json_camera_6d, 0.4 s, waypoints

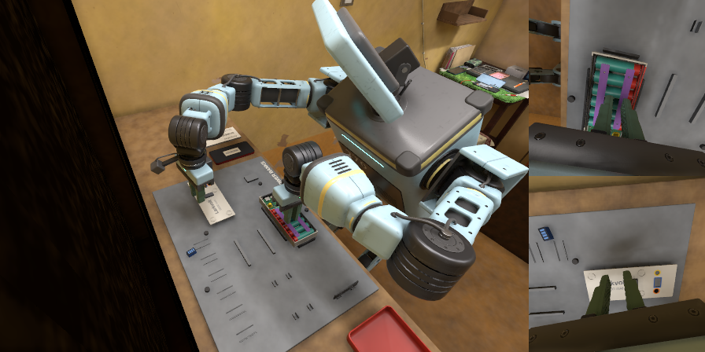R -183 52 787, -6 73 68, -63 -56 54, 21. L 73 113 785, -6 73 68, -87 30 -39, 14. Base. Camera 1483, 5 -73 -68
{"right": {"position": [-0.183, 0.052, 0.787], "rotation": [-0.770, 0.402, -0.495, -0.635, -0.557, 0.535], "gripper": 0.021}, "left": {"position": [0.073, 0.113, 0.785], "rotation": [0.485, 0.617, -0.620, -0.873, 0.296, -0.389], "gripper": 0.014}, "base": [0.000, 0.000, 0.000]}

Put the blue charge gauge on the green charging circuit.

{"right": {"position": [-0.180, 0.110, 0.723], "rotation": [-0.766, 0.363, -0.530, -0.634, -0.562, 0.532], "gripper": 0.021}, "left": {"position": [0.114, 0.147, 0.729], "rotation": [-0.013, 0.682, -0.731, -0.998, -0.049, -0.028], "gripper": 0.014}, "base": [0.000, 0.000, 0.000]}
